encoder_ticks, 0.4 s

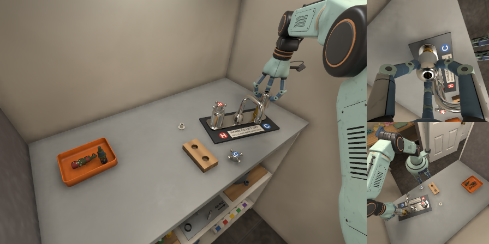R joints 46 32 64 8 76 -164, 417 -416 125, 0 0 -100, -45 89 0, 43, tips 0 -29 146, 25 14 146, -26 15 146. Torso joints 166. Base. Camera 122 237 490, 60 -48 -64, -59 -80 5
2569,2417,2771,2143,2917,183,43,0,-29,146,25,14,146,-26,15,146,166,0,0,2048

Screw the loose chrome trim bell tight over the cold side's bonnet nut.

2563,2432,2820,2145,2852,179,28,0,-14,140,6,4,137,-5,5,137,166,0,0,2048
